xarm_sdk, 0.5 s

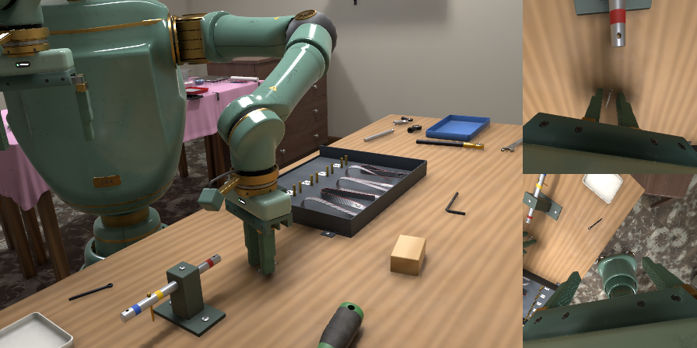R 476 -11 224, 0 0 -100, 0 -100 0, 110. L 566 280 16, -1 0 -100, -91 -40 1, 24. Camera 1179 199 379, -93 14 -34, 17 98 -7
right.set_servo_cartesian([476.3, -10.6, 224.4, 179.9, 0.1, 0.0])
right.set_gripper_position(850)
left.set_servo_cartesian([565.7, 280.0, 16.3, 179.5, 0.0, -66.2])
left.set_gripper_position(189)

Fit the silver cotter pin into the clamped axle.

right.set_servo_cartesian([476.2, -10.6, 224.5, 180.0, 0.1, 0.0])
left.set_servo_cartesian([568.1, 277.9, 12.5, 179.6, -0.1, -66.2])
